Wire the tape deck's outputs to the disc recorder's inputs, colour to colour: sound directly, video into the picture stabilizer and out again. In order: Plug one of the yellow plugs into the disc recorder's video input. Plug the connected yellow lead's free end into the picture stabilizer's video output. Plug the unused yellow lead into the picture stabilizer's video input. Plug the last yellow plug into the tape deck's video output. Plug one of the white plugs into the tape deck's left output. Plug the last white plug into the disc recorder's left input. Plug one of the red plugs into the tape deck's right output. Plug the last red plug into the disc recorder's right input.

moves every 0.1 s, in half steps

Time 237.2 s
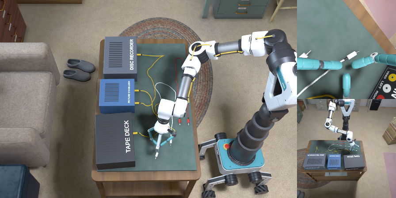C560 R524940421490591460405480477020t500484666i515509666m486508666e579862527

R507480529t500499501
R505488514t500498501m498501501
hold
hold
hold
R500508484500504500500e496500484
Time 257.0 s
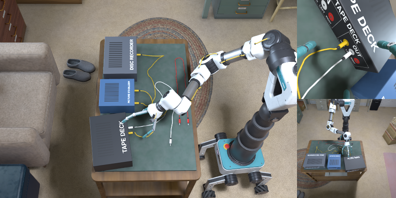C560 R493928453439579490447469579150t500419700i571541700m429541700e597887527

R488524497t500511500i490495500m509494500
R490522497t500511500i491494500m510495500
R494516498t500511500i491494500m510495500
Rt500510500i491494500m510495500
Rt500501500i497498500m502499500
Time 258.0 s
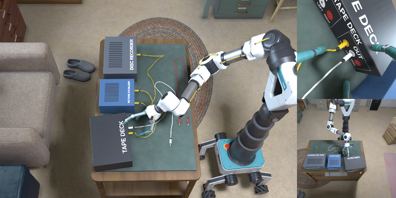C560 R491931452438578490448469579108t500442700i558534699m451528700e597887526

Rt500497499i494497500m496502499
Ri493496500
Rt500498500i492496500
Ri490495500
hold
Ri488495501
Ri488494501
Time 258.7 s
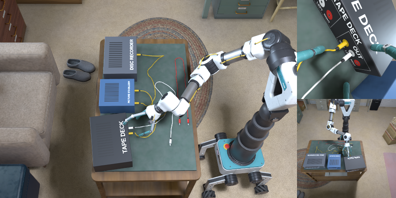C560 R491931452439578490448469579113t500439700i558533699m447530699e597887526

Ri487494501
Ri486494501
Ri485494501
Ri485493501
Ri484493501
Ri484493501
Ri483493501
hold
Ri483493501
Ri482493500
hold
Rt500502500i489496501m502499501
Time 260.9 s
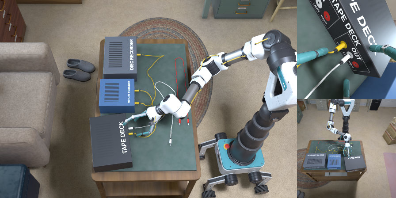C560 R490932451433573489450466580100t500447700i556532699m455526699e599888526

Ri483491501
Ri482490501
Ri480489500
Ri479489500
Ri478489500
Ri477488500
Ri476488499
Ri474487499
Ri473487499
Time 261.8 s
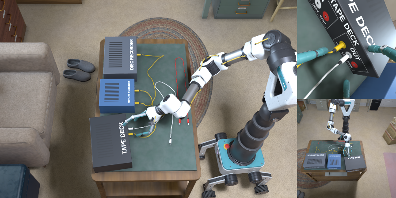C560 R489931451432573489450466580098t500447700i552529699m454527699e599888525

Ri472487498
Ri472487498
Ri471487498
Ri470487498
Ri469487498
Ri469486497
R507514504502502492500i468486497
R509510505504502485500
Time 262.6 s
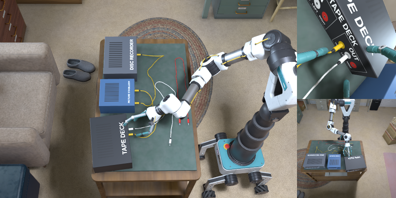C560 R489930451433573489450466580096t500447700i550527699m454527699e598888525

R513506506504502476500t500503500i486495500m503498500
R515504506505502472500t500509500i496500500m508495500
R515502504505500474500t500512500i498501500m511494500
R510502503503500480500t500512500i498502500m510494500
R508502502t500512500i497501501m510494500
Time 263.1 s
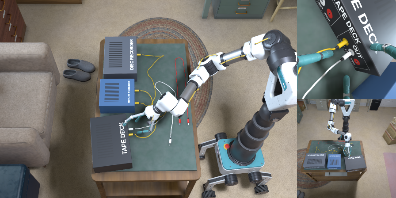C560 R491930451443582491446471579084t500461700i559531698m466520699e595885523

Rt500512500i497501501m510494500
Rt500512500i496501501m510494500
Rt500512500i497501501m510494500
Rt500506500m510494500
Rt500505500i497501501m504498500
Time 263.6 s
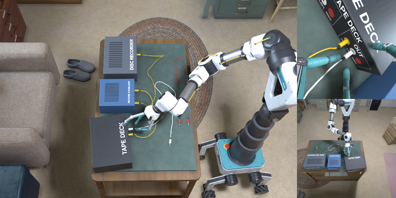C560 R492931451444582491445472579063t500478700i562533699m482510699e595885523

Rt500501500
Rt500505498i490497501m504498498
Rt500506498i486495501m508496497
Rm507496498
hold
hold
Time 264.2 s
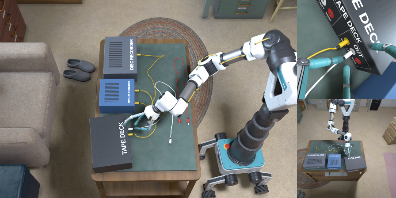C560 R492930451444582491446472579051t500485698i560532699m489506697e594885523

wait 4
R503506503501502498500
R503508503499502504500
R503512503499502510500
R501518502497502518500e521518520
R499520502498502524500
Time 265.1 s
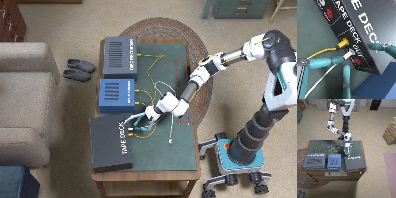C560 R491931451440579490448469579051t500485698i560532699m489506697e596886524

R499524502496500530500
R500524500496500530500
R500520500496500522500
R502512501
hold
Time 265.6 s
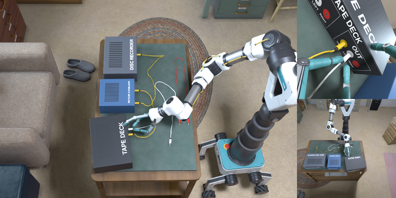C560 R489933451426567488453463580051t500485698i560532699m489506697e602891527

hold
hold
hold
hold
hold
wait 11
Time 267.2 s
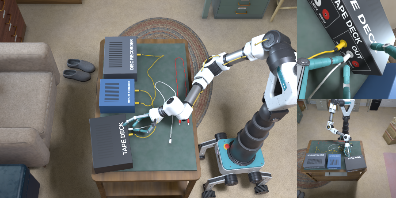C560 R489933451426566488454463580050t500485698i560532699m489506697e603892527

hold
hold
hold
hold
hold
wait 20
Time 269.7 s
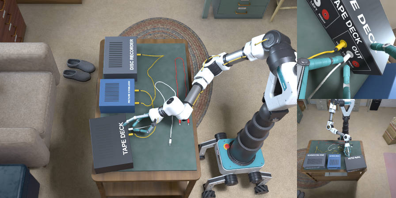C560 R489933451426566488454463580050t500485698i560532699m489506697e603892527

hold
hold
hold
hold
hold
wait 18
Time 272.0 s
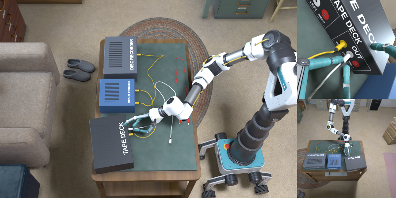C560 R489933451426566488454463580050t500485698i560532699m489506697e603892527

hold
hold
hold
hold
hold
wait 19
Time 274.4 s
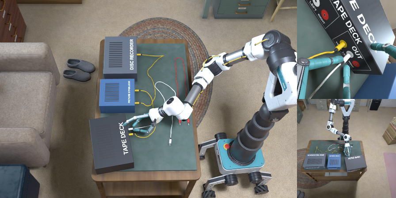C560 R489933451426566488454463580050t500485698i560532699m489506697e603892527

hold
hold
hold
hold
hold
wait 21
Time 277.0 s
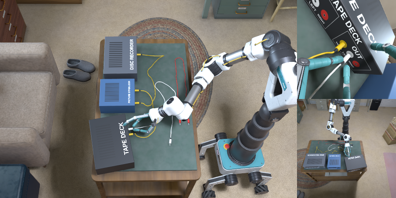C560 R489933451426566488454463580050t500485698i560532699m489506697e603892527

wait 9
R502498499500500500500
hold
Rt500503500i487495501m502499500
hold
Rt500503500i488495501m503498500
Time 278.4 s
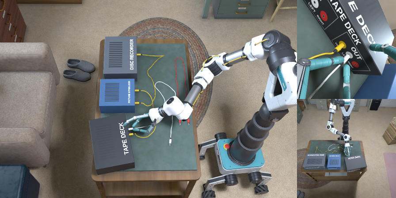C560 R489933451426566488454462580046t500488698i557531700m491506697e603892527

Rt500502499i488495500
Rt500502500
Rt500501500
hold
hold
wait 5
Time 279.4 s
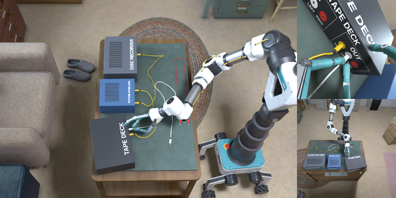C560 R489933450426566488454462580042t500490697i556530699m493504697e603892527

hold
hold
hold
hold
hold
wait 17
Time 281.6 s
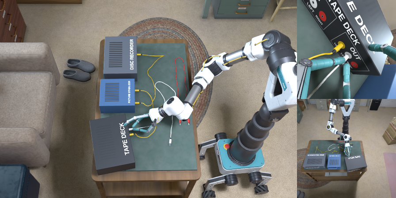C560 R489933450425566488454462580041t500490697i556529699m493504697e603892527

hold
hold
hold
hold
hold
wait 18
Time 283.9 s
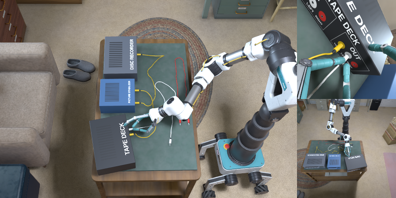C560 R489933450425566488454462580041t500490697i556529699m493504697e603892527

hold
hold
hold
hold
hold
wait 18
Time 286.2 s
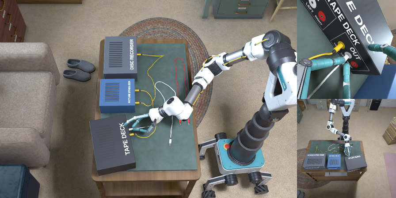C560 R489933450425566488454462580041t500490697i556529699m493504697e603892527

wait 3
R502498499500500500500
hold
Rt500503500i487496501m503499500
Ri488496500
Ri488496500m503498500
Rt500502500i488496500
Ri488496500m502498500
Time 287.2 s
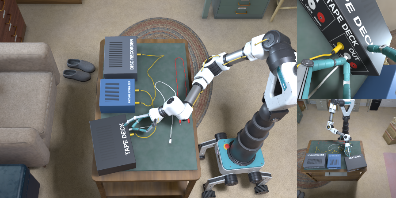C560 R489932450425565487454462580035t500493698i553528700m495503697e603892527

Rt500497500i486495500m497501500
Rt500485501i481492500m486507501
Rt500476502i477490500m478512502
Rt500479502i476489500m480512502
Ri474488499
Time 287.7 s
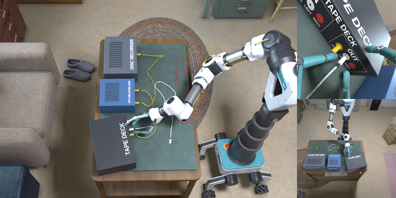C560 R489931450425565487454462580066t500468700i549525701m473515699e603892527

Rt500497500i471487498
Ri468486496
Ri465485495
Ri463484494
Ri460483493
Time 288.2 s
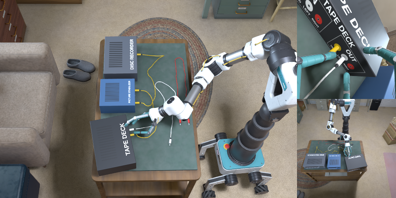C560 R489930450424564487454462580065t500467700i545523701m471517699e603891527

Ri459482492
Ri457482491
Ri455481489
Ri454481488
Ri452481487
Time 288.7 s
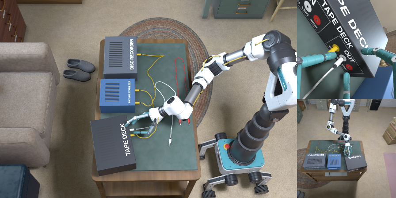C560 R488929449424563487454462580061t500467700i540520701m471517699e602891527

Ri452481487
hold
Ri453482487
hold
Ri454483487
Ri454484487
hold
Ri453485487
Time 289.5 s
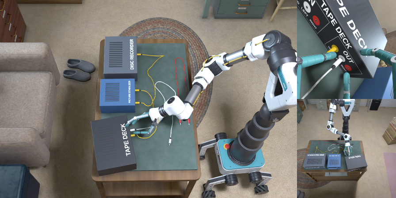C560 R488929449424563486454462580059t500467700i537519700m471517699e602891527

R508526510
hold
hold
Ri453486487
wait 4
Ri453486487
hold
hold
R510538515501502496500i453486487
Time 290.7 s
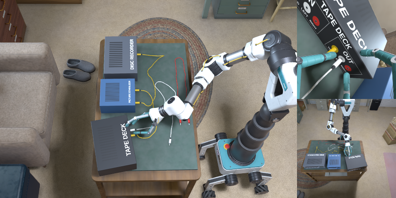C560 R488929449423563486454461580059t500467700i536520700m471517699e602891527

R512548518501502498500
R514556518501500502500i454486487
R514558516501500504500i452486487
R515558514500498506500
R513558512498498506500
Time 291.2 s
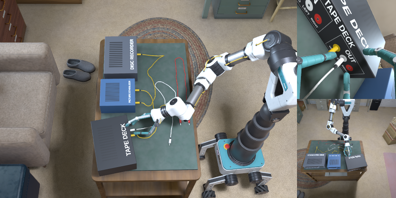C560 R489931449419556484455458579064t500468700i542525700m471517699e606894529

R513554512499498502500t500499500
hold
Rt500496500i445480486
hold
Rt500495501i444479486
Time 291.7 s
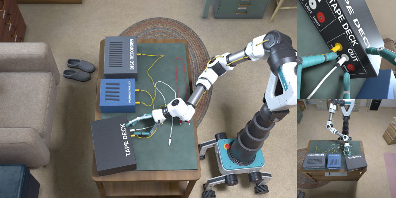C560 R489932449417552481456457578066t500469699i546528701m471517699e609896530

Rt500494501
Ri444478486
Rt500494501
Rt500494501
Rt500494501
Rt500494501
Rt500494501
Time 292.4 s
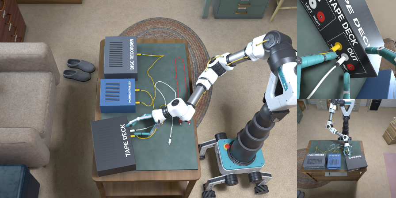C560 R489932449417552481455457578067t500467699i547527701m471517700e609896530

Rt500494501
R508542510502504494500
R507544506500504500500t500494501
R508546502499504502500
R510546503500504500500
hold
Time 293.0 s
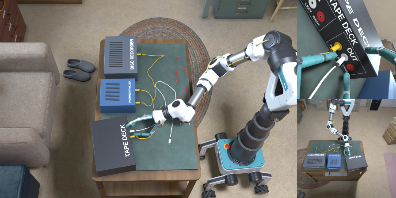C560 R489933448415548480457456579066t500468699i547527701m471517699e610897529

R511542507t500492501
hold
Rt500491501i443480486
hold
hold
hold
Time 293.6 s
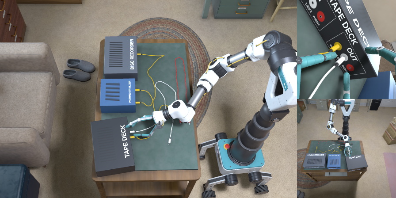C560 R489933447414547480457456579067t500468699i547526701m471517699e611897529

Rt500491502
hold
hold
hold
hold
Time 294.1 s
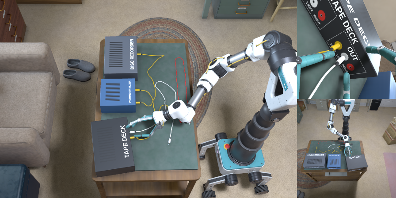C560 R489933447414547480457455579071t500462701i548526701m471517700e611897528

Rt500497500i441481486
hold
Rt500499499
Ri440481486
Rt500500499i440482486
Rt500501500
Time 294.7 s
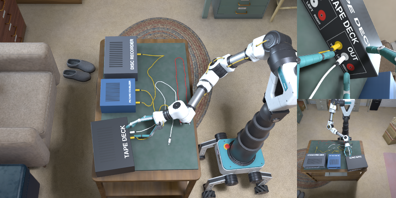C560 R489933447414547480458455579071t500463700i549527701m471517699e611897528

Rt500501500
Rt500502500
hold
Rt500502500
hold
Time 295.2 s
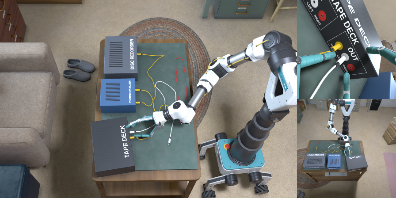C560 R489933447414547480458455579070t500465699i548528701m471517700e611897528

hold
hold
hold
hold
hold
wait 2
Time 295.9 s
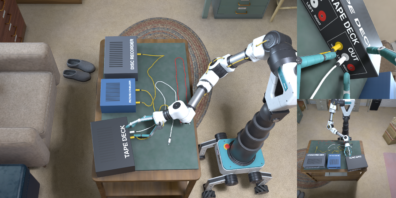C560 R489933447414547480458455579069t500467699i548529701m471517699e611897528

Ri441479486
hold
hold
hold
hold
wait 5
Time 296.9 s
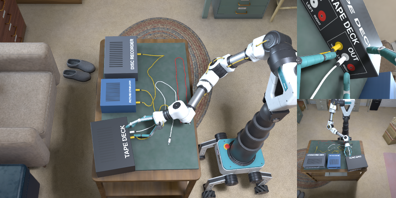C560 R489933447414547480458455579069t500467699i548528701m471517700e611897528

hold
hold
Ri441478486
hold
hold
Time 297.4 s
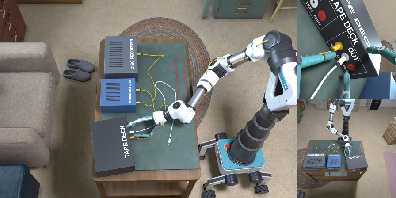C560 R489933447414547481458455579069t500467699i549528701m471517700e611897528

hold
hold
hold
hold
hold
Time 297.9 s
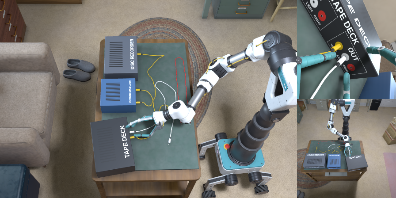C560 R489933447414547481458455579069t500467699i549528701m471517699e611897528

hold
hold
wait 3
R509538513498506491500t500504500i487497498m503498500
R509538513496508491500t500509500i499501498m508495500
R508534510494508490500t500512500i501502499m510494500e504504499
